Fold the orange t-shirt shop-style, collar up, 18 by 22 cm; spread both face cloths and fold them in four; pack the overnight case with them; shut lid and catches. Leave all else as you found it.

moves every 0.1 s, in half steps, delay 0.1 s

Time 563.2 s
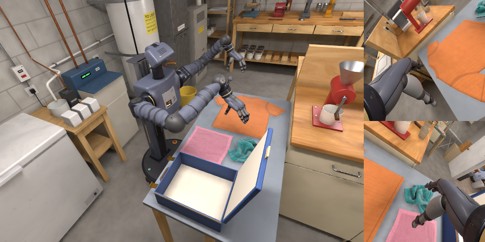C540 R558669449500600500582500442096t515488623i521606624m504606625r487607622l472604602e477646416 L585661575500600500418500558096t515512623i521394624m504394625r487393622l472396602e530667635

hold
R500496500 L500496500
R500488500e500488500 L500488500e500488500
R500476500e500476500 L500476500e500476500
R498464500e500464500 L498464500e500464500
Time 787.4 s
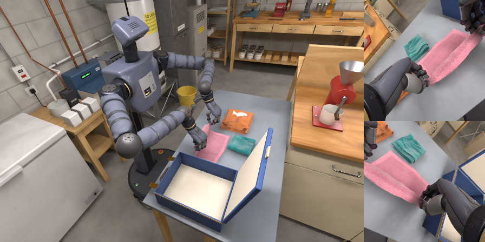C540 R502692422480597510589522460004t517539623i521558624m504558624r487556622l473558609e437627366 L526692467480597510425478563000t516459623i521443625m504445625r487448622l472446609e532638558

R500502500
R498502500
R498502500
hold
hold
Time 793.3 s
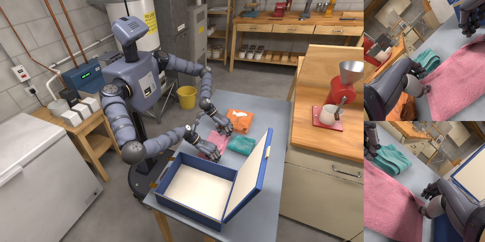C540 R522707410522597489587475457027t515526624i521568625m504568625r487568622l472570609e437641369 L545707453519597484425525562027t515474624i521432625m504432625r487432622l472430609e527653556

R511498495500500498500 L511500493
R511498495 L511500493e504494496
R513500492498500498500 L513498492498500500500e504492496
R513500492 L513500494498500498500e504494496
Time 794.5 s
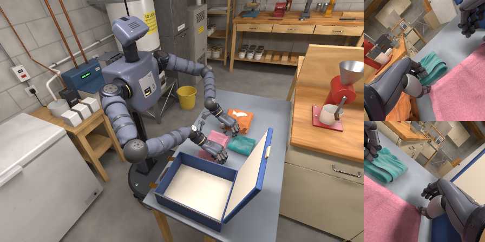C540 R529703406522597489587476457029t515525624i521569625m504569625r487569622l472571609e439638370 L552703449518597485425524562029t515475624i521431625m504431625r487430622l472429609e529649552

R506454497505500511500r500502500e507460495 L506452495509500509500
R506454497505500511500t500497500i500502500m500502500r500502500l500502500 L506454497507500511500t500502500i500498500m500498500r500498500l500498500
R506452497507500511500 L506454497507500511500
R506456497507500511500 L506456497507500509500
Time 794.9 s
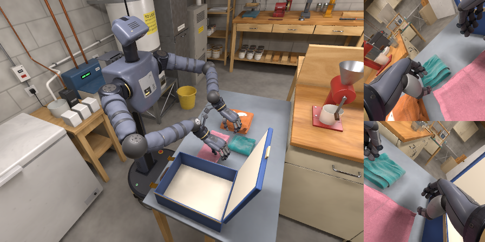C540 R530693406513599493589485456034t515523624i521571625m504571625r487572622l472573609e441630369 L553693448511599491424515563034t515477624i521429625m504429625r487428622l472427609e532642549

R504472500 L502472498507500505500
L500490498
hold
R500500500
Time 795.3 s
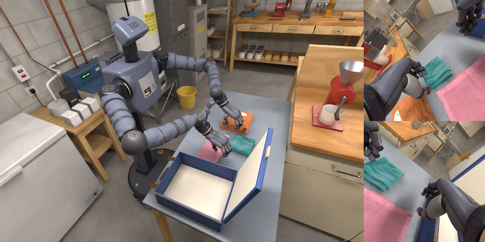C540 R531687405508600496589491456036t515521624i521572625m504572625r487572622l472574609e442626369 L554687448507600495423508563035t514478624i521428625m504428625r487428622l472426609e534638547

R498498500 L500500500500502500500t501501500l500499500
R488484497500500502500 L492498497500512500500e502490504
R475466495 L483496494502522502500m500499500r500499500
R469458493500498502500 L479494492504528502500t500501500
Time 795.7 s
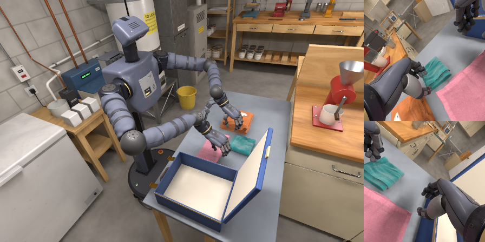C540 R529684405508600496589492456036t515521624i521572625m504572625r487572622l472574609e441625368 L553687447506600495427508568035t515478624i521428625m504428625r487428622l472425609e534637548

R469460495500498504500l500501500 L479494492504530502500i500499500
R471460495500498504500 L479496492504530504500
R471460497502498504500e477470489 L481496492504528504500l500499500
R471458495 L479496492504528504500
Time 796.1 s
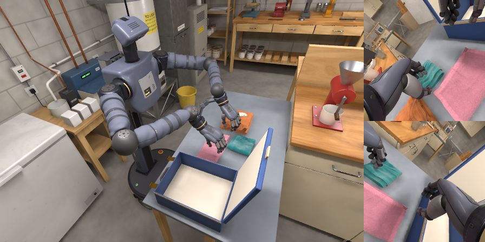C540 R523676404506600497590494457036t515521624i521572625m504572625r487572622l472575609e436621365 L548686445503600497443504582037t515479624i521427625m504427625r487427622l472425609e534635548

R469458495500498502500 L477496493504528502500t500501500m500499500r500499500
R467462492500498504500 L479496492502528502500
R466466488502498504500 L479494492502528504500i500499500
R462474482502498502500 L479494492504528504500
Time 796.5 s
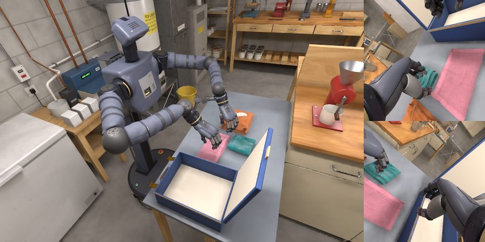C540 R516667403504600498591496458036t515521624i521572625m504572625r487572622l472575609e430616363 L543685444501600499462501592038t515480624i521427625m504426625r487426622l472424609e535633547

R457478475500496502500 L479496490504530502500t500501500l500499500
R452484469500496502500 L477498489504530502500
R452488465500496502500 L474500485504528502500e502492482
R452488465502496502500 L471504479504526502500e501496476
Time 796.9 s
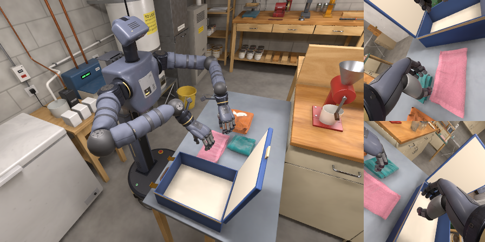C540 R507663397503600499592497460036t515521624i521572625m504572625r487572622l472575609e418614360 L539684442500600503483497598039t515480624i521426625m504426625r487426622l472424609e535632545

R452488465502496502500 L469508473502524502500m500499500r500499500e500500468
R452488465500496502500 L466514470502524500500
R452488465500496502500 L464514466502524500500
R452488465500496502500 L462516464502524500500
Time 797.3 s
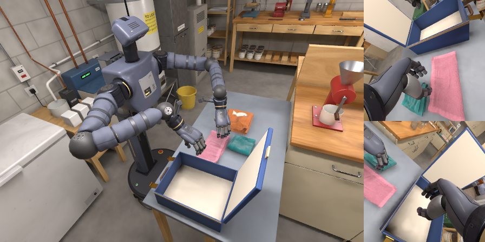C540 R496660389502600499593498463036t515521624i521572625m504572625r487572622l472575609e404614358 L532686436501600505501495600040t515480624i521426625m504425625r487425622l472423609e535631538

R450488464500496502500 L464516464502524500500t500501500i500499500l500499500
R450488464500496502500 L464516464502524500500
R454490467502496502500 L464516464502524500500
R472494481 L464516464502524500500
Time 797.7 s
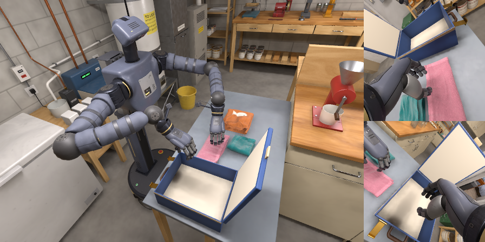C540 R485658382501600500594499466036t515521624i521572625m504572625r487572622l472575609e389615359 L524690428502600506519494598041t515481624i521425625m504425625r487425622l472423609e534634529

L464516464502522500500
L468516465502522500500
L473518471502522500500
L477520476502518500500
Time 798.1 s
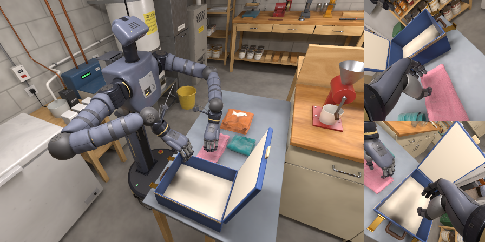C540 R483657380500600500594500467036t515521624i521572625m504572625r487572622l472575609e384615360 L517693420503600508536492593041t515481624i521425625m504425625r487425622l472423609e531637518

L482520480500512500500
L488520485500510500500
L493520489500508500500e492504483
L497514492500506500500
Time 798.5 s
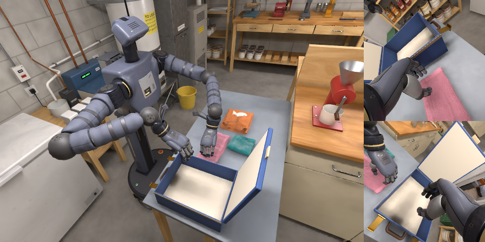C540 R483657380500600500594500466036t515521624i521572625m504572625r487572622l472575609e384615360 L513698416504600508545491589041t515481624i521425625m504425625r487425622l472423609e528640512

hold
hold
hold
L498512498
L498524496t500501500m500499500r500499500
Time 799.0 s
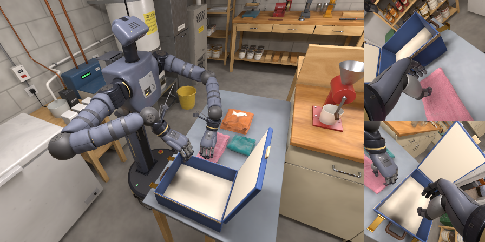C540 R483657380500600500594500466036t515521624i521572625m504572625r487572622l472575609e384615360 L513699416504600508546491588041t515481624i521425625m504425625r487425622l472423609e527640510

L497530494
L497528492502500498500
L497528492
L497528494
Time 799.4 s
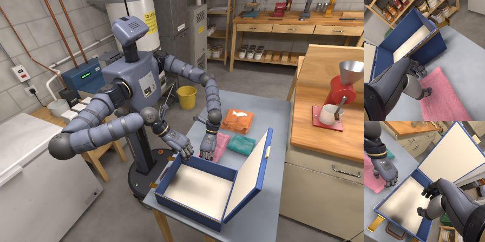C540 R483657380500600500594500466036t515521624i521572625m504572625r487572622l472575609e384615360 L512705414504600509546490588042t515482624i521425625m504424625r487424622l472423609e525643508

L498522498
L500514500
L500512500
L500512500
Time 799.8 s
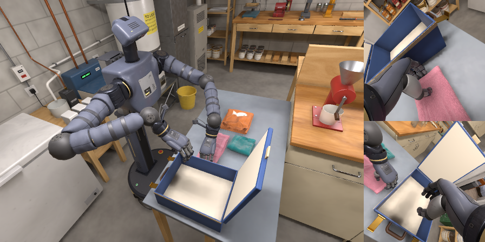C540 R483657380500600500594500466036t515521624i521572625m504572625r487572622l472575609e384615360 L512709414505599509546490588042t515482624i521425625m504424625r487424622l472423609e524645507

L500512500
L500510500t500499500m500501500r500503500l500502500
L500506502t500495500i500503500m500502500r500506500l500506500
L502506504502500498500t501490499i500505500m500503500
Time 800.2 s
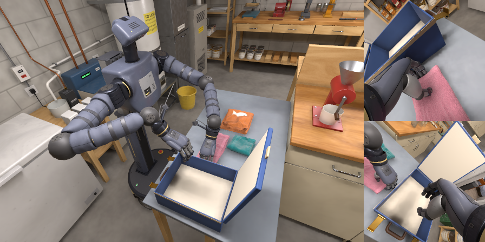C540 R483657380500600500594500466036t515521624i521572625m504572625r487572622l472575609e384615360 L512711413505600509546490588042t515482624i521426625m504425625r487425622l472423609e523647507

L503506506t501488498i500506499m500503499
L503506506504500500500t501489498i500507499m500504499r500503500l501503500
L505506506504500500500t500492498i500506499m500504499r500503500l501503500
Lr500503500
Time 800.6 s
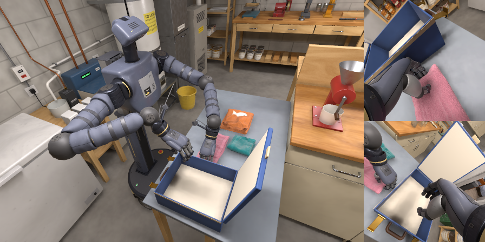C540 R483657380500600500594500466036t515521624i521572625m504572625r487572622l472575609e384615360 L512712414505599510546489588028t516472623i521430625m504428625r487430622l472429609e523646507

L502504504502500498500t500496500i500504500m500503500r500503500l500503500
L502504504t500496500r500503500
L503504506504500498500i500503500m500502500l500502500
Lt500495499i500504499m500503500r500503500l500503500
